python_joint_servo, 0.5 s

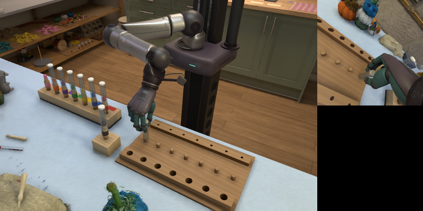R joints 35 94 94 109 -126 79 65, 558 165 78, 0 -1 -100, 99 16 0, 15, tips 15 27 125, 24 58 126, 6 58 126, -10 40 66, -21 39 60. Torso joints 764. Base. Camera 1062 639 666, -63 -52 -58, -64 77 1
arm.servo_j([0.613, 1.649, 1.647, 1.896, -2.208, 1.387, 1.142])
arm.gripper.move(0.015)
arm.move_thumb(0.015, 0.027, 0.125)
arm.move_index(0.024, 0.058, 0.126)
arm.move_middle(0.006, 0.058, 0.126)
arm.move_ring(-0.010, 0.040, 0.066)
arm.move_little(-0.021, 0.039, 0.060)
torso.move(0.764)
base.move(0.000, 0.000, 0.000)

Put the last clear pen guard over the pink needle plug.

arm.servo_j([0.613, 1.559, 1.772, 1.880, -2.077, 1.462, 1.089])
arm.gripper.move(0.000)
arm.move_thumb(0.016, 0.044, 0.120)
arm.move_index(0.023, 0.050, 0.123)
arm.move_middle(0.006, 0.053, 0.123)
arm.move_ring(-0.010, 0.040, 0.061)
arm.move_little(-0.021, 0.040, 0.056)
